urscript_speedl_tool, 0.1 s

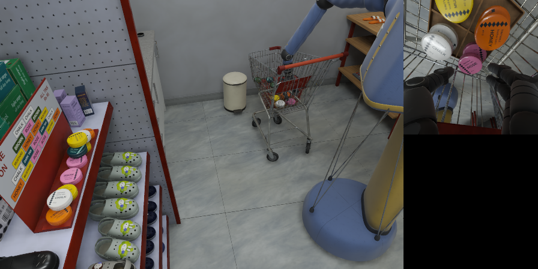R 623 1237 1890, 19 98 -12, 75 -7 65, 73, tips 0 -48 176, 15 46 178, -15 47 178. Base. Camera 1764, -5 64 77, 100 8 0

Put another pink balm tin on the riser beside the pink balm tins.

speedl(in_tool([0.000, -0.009, 0.034, 0.00, -0.12, -0.01]), a=5)
rq_move(133)
set_thumb([0.000, 0.000, 0.000])
set_index([0.000, 0.000, 0.000])
set_middle([0.000, 0.000, 0.000])
set_base([0.000, 0.000, 0.00])
